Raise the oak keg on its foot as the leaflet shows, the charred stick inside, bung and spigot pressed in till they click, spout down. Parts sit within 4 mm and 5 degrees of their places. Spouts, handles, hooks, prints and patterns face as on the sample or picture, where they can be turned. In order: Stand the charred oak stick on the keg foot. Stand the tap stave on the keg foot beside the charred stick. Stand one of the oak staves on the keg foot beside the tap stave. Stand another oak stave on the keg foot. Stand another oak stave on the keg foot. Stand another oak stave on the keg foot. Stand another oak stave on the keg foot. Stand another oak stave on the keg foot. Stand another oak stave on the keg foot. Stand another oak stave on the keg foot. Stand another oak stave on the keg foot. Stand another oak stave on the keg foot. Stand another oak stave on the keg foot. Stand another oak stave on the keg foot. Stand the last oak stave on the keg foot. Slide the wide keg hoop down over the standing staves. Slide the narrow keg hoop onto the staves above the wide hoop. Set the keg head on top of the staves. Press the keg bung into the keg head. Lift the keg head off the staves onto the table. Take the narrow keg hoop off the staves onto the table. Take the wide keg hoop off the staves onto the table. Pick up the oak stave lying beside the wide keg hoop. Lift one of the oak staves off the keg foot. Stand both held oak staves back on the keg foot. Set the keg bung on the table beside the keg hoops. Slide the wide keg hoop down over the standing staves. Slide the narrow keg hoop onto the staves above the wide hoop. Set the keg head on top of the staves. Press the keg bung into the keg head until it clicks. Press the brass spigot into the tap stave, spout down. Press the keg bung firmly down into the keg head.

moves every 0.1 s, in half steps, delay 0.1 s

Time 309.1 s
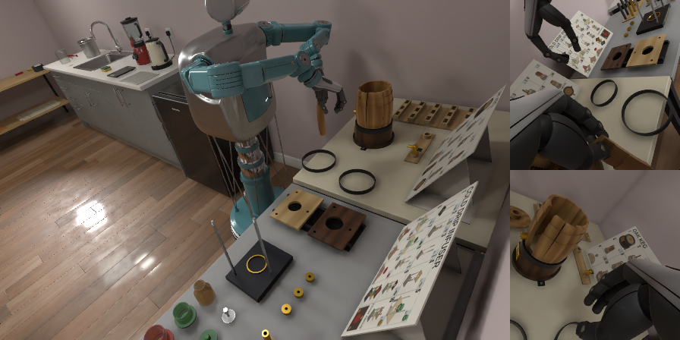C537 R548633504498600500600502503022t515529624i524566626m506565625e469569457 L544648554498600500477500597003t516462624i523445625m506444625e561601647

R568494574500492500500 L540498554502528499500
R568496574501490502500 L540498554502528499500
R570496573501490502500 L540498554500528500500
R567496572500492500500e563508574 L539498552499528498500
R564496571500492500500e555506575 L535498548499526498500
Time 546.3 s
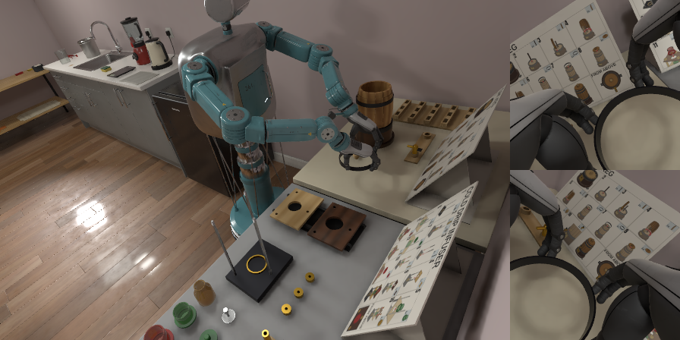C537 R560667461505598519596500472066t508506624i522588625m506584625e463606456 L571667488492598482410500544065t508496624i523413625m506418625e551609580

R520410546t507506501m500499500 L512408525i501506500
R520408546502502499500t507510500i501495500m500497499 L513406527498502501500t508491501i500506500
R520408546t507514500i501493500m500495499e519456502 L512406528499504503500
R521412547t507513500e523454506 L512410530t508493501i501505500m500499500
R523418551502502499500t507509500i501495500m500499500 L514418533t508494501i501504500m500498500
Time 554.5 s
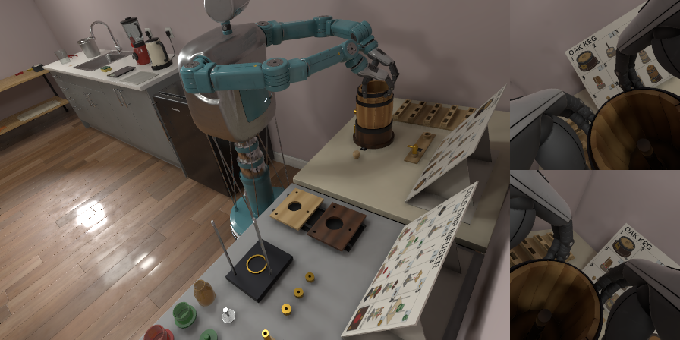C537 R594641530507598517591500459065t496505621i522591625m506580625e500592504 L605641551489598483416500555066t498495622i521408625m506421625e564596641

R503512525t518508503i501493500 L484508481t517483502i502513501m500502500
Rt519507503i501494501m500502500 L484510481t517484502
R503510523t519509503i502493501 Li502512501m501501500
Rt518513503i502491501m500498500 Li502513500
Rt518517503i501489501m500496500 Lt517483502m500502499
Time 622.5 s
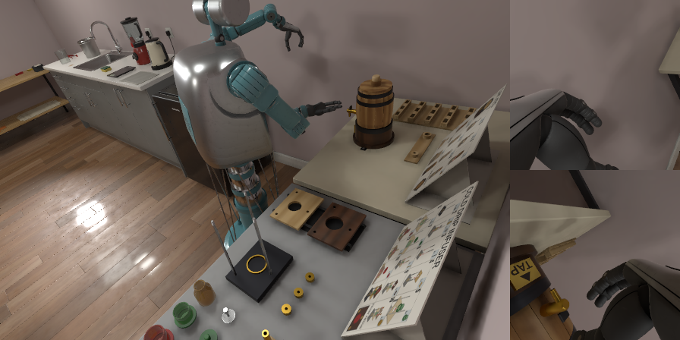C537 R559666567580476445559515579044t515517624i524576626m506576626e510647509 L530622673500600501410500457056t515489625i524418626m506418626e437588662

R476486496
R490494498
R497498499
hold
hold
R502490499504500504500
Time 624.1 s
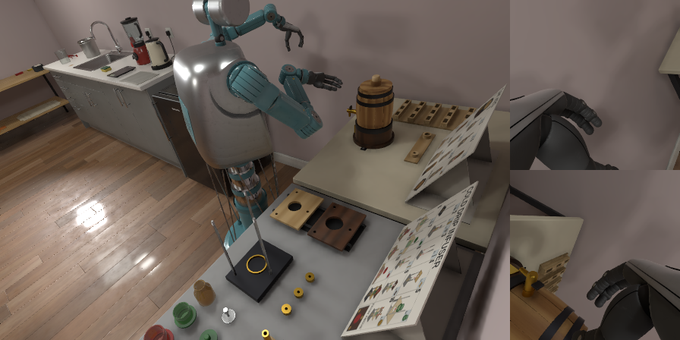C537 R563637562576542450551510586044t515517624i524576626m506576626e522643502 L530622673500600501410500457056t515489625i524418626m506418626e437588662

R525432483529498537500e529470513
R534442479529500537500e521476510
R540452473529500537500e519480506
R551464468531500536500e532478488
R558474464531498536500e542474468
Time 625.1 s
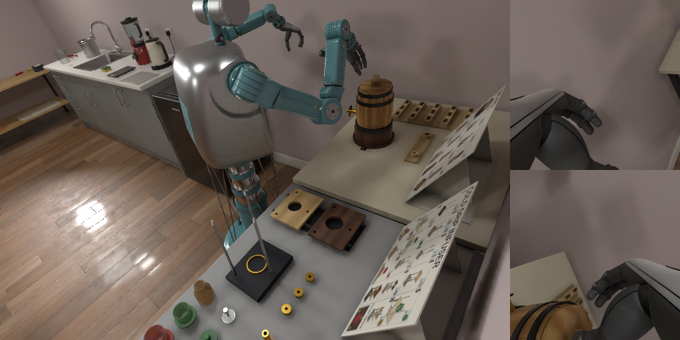C537 R587620546527596493546493588044t515517624i524576626m506576626e541628489 L530622673500600501410500457056t515489625i524418626m506418626e436588662

R548498470522500522500e517482467
R533500481514500515500e510490484
R519500488509500509500
R507500496504500504500
hold
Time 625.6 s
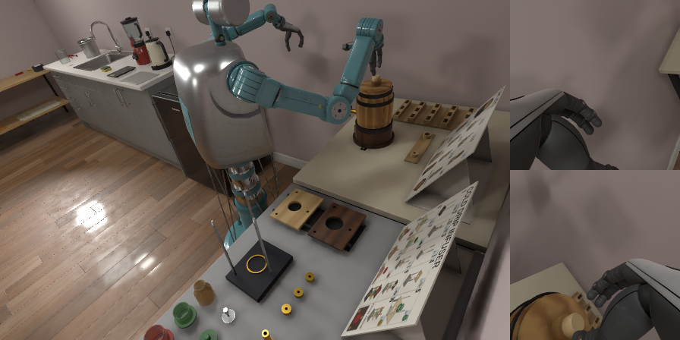C537 R596620541511599508548488587044t515517624i524576626m506576626e543625484 L530622673500600501410500457056t515489625i524418626m506418626e437588662

R500500500
hold
R500502500t500503501i500497500m500497500
R500508500t501510499i500495499m500495499
R500518500t500502500i500497500m500497500
R502530499m500499500
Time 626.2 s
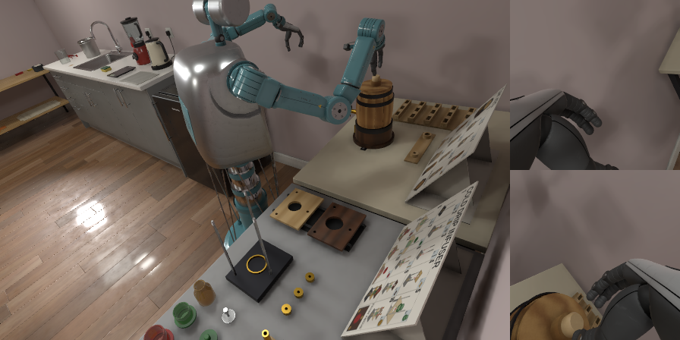C537 R596621541511599508548488587036t515522624i524573625m506573625e543626484 L530622673500600501410500457056t515489625i524418626m506418626e437588662

R502536499t500497500
R502532499
R500524500
hold
hold
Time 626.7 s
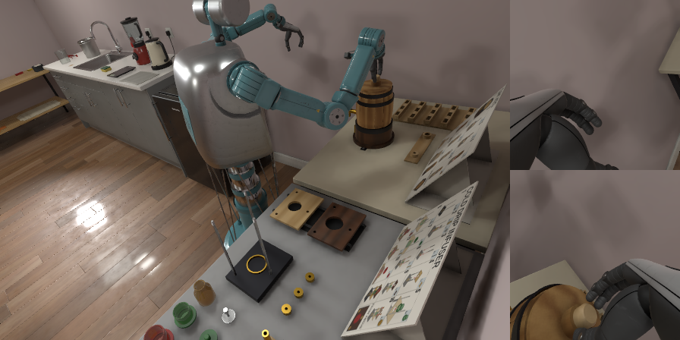C537 R597628541510599508548488587038t515521624i524573626m506573626e540630482 L530622673500600501410500457056t515489625i524418626m506418626e437588662

R500500500
hold
Rt500502501i500496500m500497500
Rt500504501i500494500m500495500
Rt500505500i500494500m500494500
Rt500506500i500494500m500494500
Rt500506500i500494500m500494500
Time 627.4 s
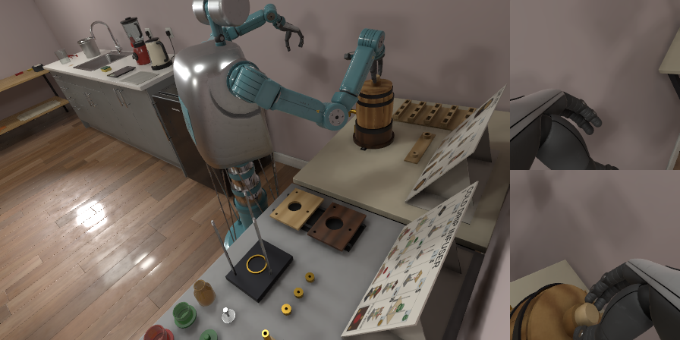C537 R597628541511599508548488587029t515524625i524567626m506568626e540630482 L530622673500600501410500457056t515489625i524418626m506418626e437588662

Ri500499500m500494500
Rt500504499i500497499m500498499
Rt500510497i499494498m500496498
Rt501515495i499491497m500494496
Rt501516495m500493496
Rt501517496i498490498m499492497
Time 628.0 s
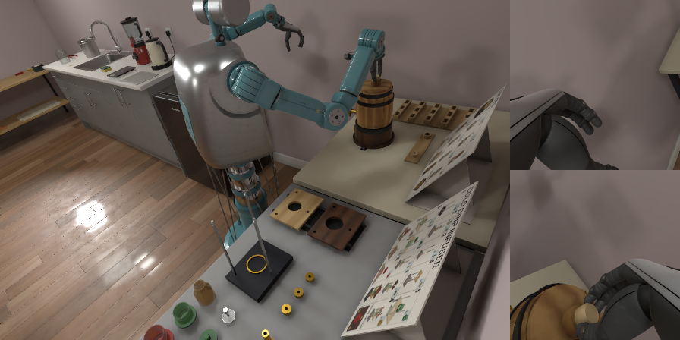C537 R597628541510599508548488587023t515527624i524565625m507565625e540630482 L530622673500600501410500457056t515489625i524418626m506418626e437588662

hold
Rt501516496
Ri499490497
hold
hold
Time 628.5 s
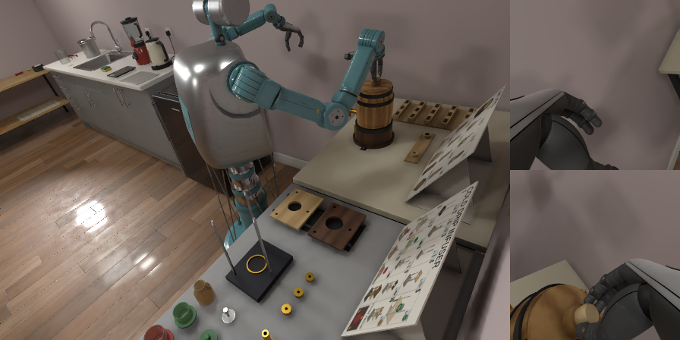C537 R597628541510599508548488587023t515527625i524564626m506565625e540630482 L530622673500600501410500457056t515489625i524418626m506418626e437588662

R498500501
hold
R496500502
R496500502
R496500504
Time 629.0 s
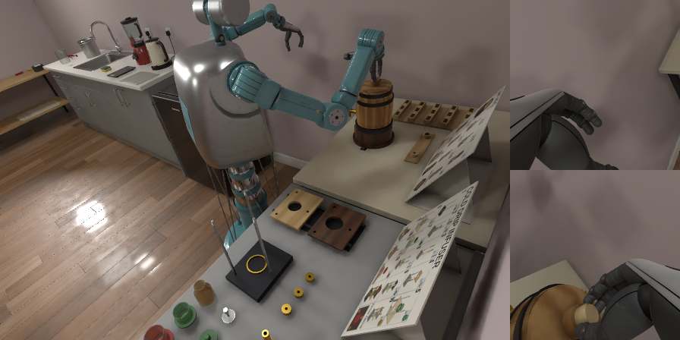C537 R596628542510599508548488587022t515527625i524564626m506565625e540630482 L530622673500600501410500457056t515489625i524418626m506418626e437588662

hold
hold
hold
R499500503
hold
Rt503517495
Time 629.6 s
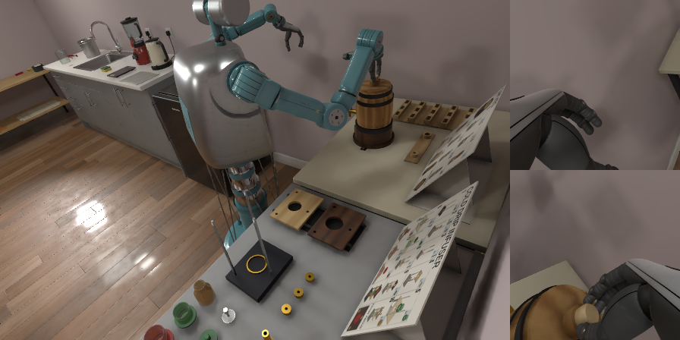C537 R596628542510599508548488587022t514527625i524564626m506565625e540630483 L530622673500600501410500457056t515489625i524418626m506418626e437588662

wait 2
Rt502509498i499495499m500496499
R498498501t499500500i500499500m500499500
Rt500499500i500501500m500501500
Rt500499500i500502500m500502500
Rt500499500i500503500m500503500
Rt500498500i500503500m500503500
Rt501492500i500509500m500508500
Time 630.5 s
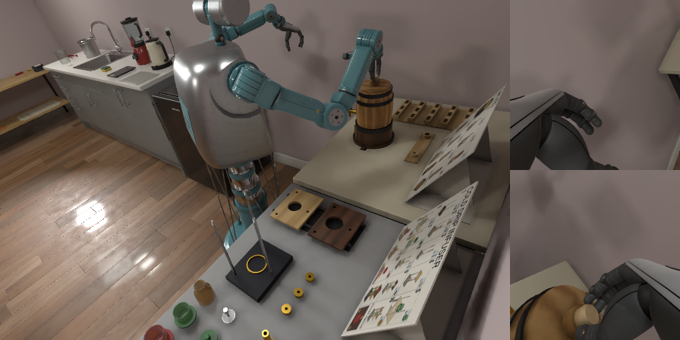C537 R596628542510599508548488587029t514524625i525567626m506568626e540630483 L530622673500600501410500457056t515489625i524418626m506418626e437588662

Rt501489500i499512500m500512500
Rt501491500
hold
Ri500502499
hold
hold
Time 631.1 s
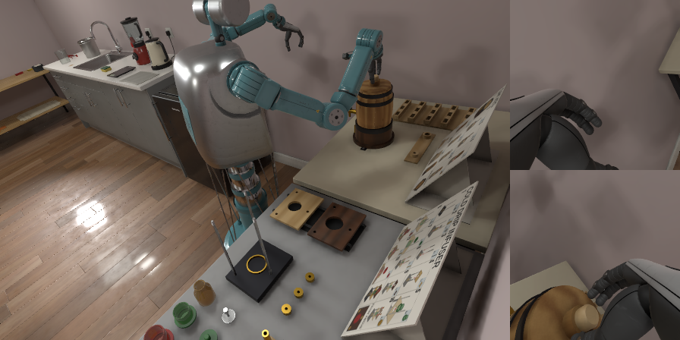C537 R596628542510599508548488587051t515514625i524580625m506580626e540630483 L530622673500600501410500457056t515489625i524418626m506418626e437588662

Rm501500500
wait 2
R500498500t500501500
hold
R500494500
R500486500
R499472498
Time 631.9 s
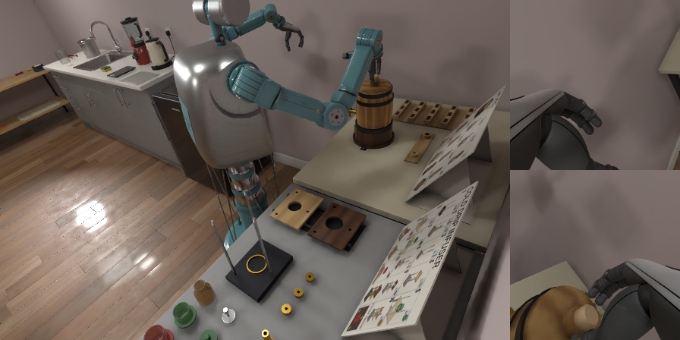C537 R596627542511599508548488587051t515514625i524580625m507580626e541629483 L530622673500600501410500457056t515489625i524418626m506418626e437588662

R496454496
R482448482
R463456462
R446468444e501502448
R433478433e499502413
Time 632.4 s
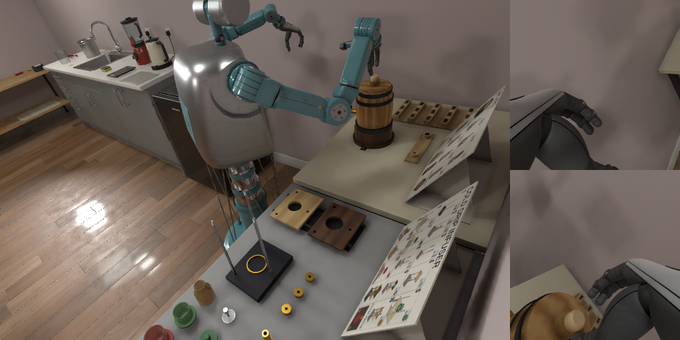C537 R590616537511599509548487587051t515514625i524580625m507580626e543627479 L530622673500600501410500457056t515489625i524418626m506418626e437588662

R429486428e496496397
R434490434e493490401
R447492448e491486419
R463494467e493488445
R479496481e497490470
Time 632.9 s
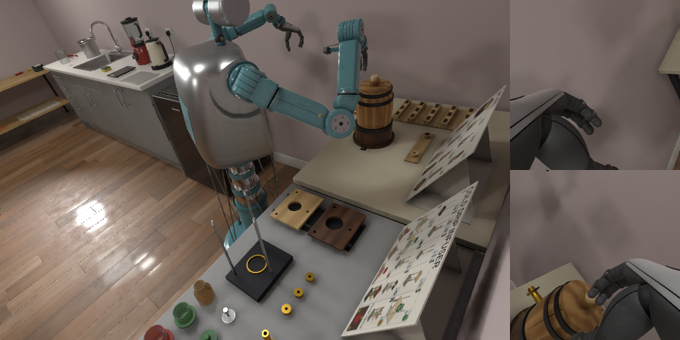C537 R574612521511599508548487587051t515514625i524580625m507580626e541625456 L530622673500600501410500457056t515489625i524418626m506418626e437588662

hold
hold
hold
hold
hold
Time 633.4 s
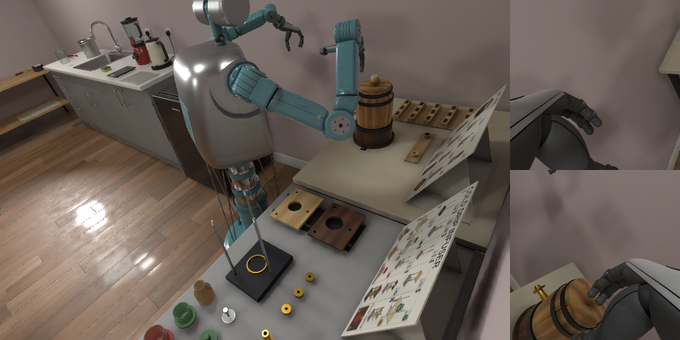C537 R573612519511599508548488587051t515514625i524580625m507580626e541624455 L530622673500600501410500457056t515489625i524418626m506418626e437588662

hold
hold
hold
hold
hold
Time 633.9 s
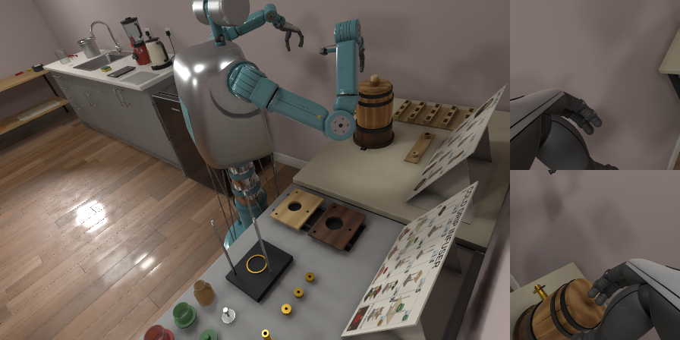C537 R573612519511599508548488587051t515514625i524580625m507580626e541624455 L530622673500600501410500457056t515489625i524418626m506418626e437588662

done
